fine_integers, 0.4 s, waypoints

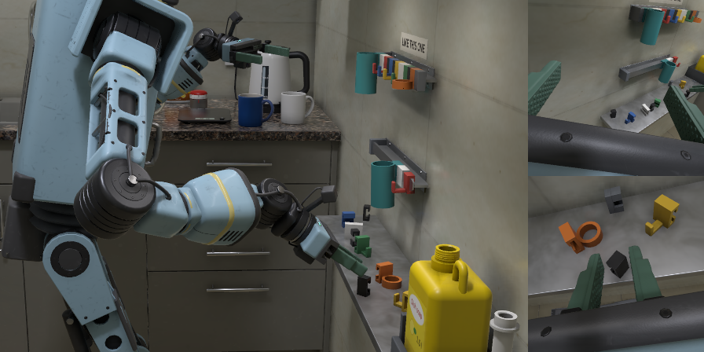R 403 -424 60, 80 -15 -58, -18 -98 1, 28. L 456 264 370, 59 -80 -7, -80 -59 -9, 110. Base. Camera -166 -1626 572, 30 92 -25, 95 -30 2
40277,-42411,5961,27035,-2443,13957,2814,45616,26386,36988,17082,-9587,16692,11000,0,0,0

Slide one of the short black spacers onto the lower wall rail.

39774,-43577,6047,28843,3872,14790,2815,45620,26386,36967,17087,-9584,16687,11000,8,14,4
